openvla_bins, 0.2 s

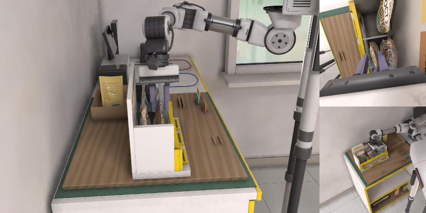R 1 2 965, 5 98 20, -99 6 -8, 26. Base. Camera 527, -3 -92 -40

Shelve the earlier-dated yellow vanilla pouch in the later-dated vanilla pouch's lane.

127 109 120 128 128 128 61 128 128 128
